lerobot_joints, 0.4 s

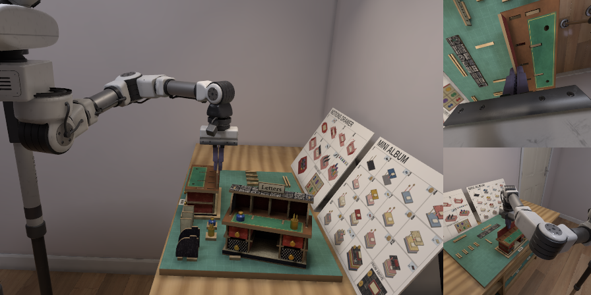R joints -64 102 84 110 77 92 53, 696 63 144, 0 0 -100, -99 17 0, 3. Torso joints 609. Base. Camera 544 -920 506, 15 94 -29, 99 -15 3
{"j1.pos": -64.3, "j2.pos": 102.2, "j3.pos": 83.7, "j4.pos": 110.2, "j5.pos": 76.6, "j6.pos": 91.6, "j7.pos": 52.8, "grip.pos": 2, "t1.pos": 609.0, "forward.pos": 0.0, "left.pos": 0.0, "turn_left.pos": 0.0}

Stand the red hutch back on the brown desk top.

{"j1.pos": -64.3, "j2.pos": 102.2, "j3.pos": 83.8, "j4.pos": 110.3, "j5.pos": 76.6, "j6.pos": 91.6, "j7.pos": 52.8, "grip.pos": 14, "t1.pos": 609.0, "forward.pos": 0.0, "left.pos": 0.0, "turn_left.pos": 0.0}
